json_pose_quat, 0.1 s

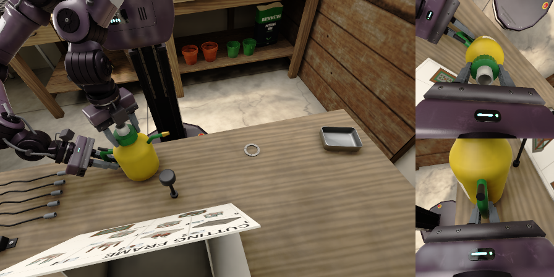R 457 -129 824, 4 79 -61, 100 -5 0, 16. L 461 -54 941, 0 0 -100, -58 81 0, 58. Base. Camera 891 125 1375, -64 7 -76, 18 98 -6
{"right": {"position": [0.457, -0.129, 0.824], "rotation": [0.303, -0.648, -0.621, -0.320], "gripper": 0.016}, "left": {"position": [0.461, -0.054, 0.941], "rotation": [0.002, -0.306, 0.952, 0.000], "gripper": 0.058}, "base": [0.000, 0.000, 0.000]}

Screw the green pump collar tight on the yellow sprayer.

{"right": {"position": [0.458, -0.128, 0.824], "rotation": [0.305, -0.648, -0.621, -0.319], "gripper": 0.000}, "left": {"rotation": [0.001, -0.330, 0.944, 0.000], "gripper": 0.049}}
